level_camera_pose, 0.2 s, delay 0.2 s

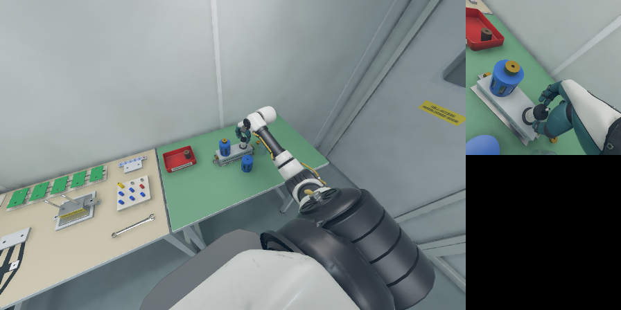R 55 586 604, 0 100 0, -63 0 78, 40, tips 15 19 125, 24 74 125, 7 74 126, -10 39 65, -21 39 59. Base. Head -34 50. Camera 701, 0 77 64, 100 0 0
R514647401500600500437500578040t500500500i500500500m500500500r500500500l500500500 B500500500 E500500

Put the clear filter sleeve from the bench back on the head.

R514640401500600500437500578062t500489500i500511500m500511500r500501500l500500501
